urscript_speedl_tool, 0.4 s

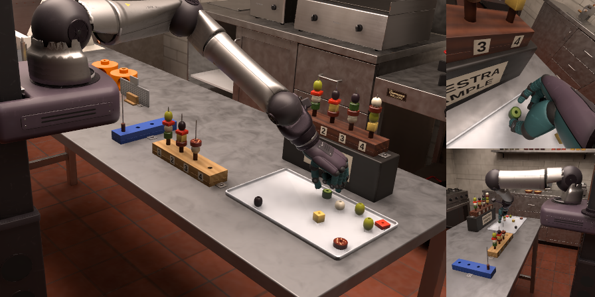R 283 621 1197, 7 98 20, 95 0 -33, 20, tips 15 23 124, 15 71 126, 7 44 74, -10 41 66, -22 39 59. Base. Camera 657, 2 41 91, 100 -5 0

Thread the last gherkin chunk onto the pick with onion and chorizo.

speedl(in_tool([-0.004, -0.001, 0.022, 0.00, 0.00, 0.00]), a=5)
rq_move(230)
set_thumb([-0.002, 0.018, 0.000])
set_index([0.000, -0.021, 0.000])
set_middle([0.000, 0.000, 0.000])
set_ring([0.000, 0.000, 0.000])
set_little([0.000, 0.000, 0.000])
set_base([0.000, 0.000, 0.000])
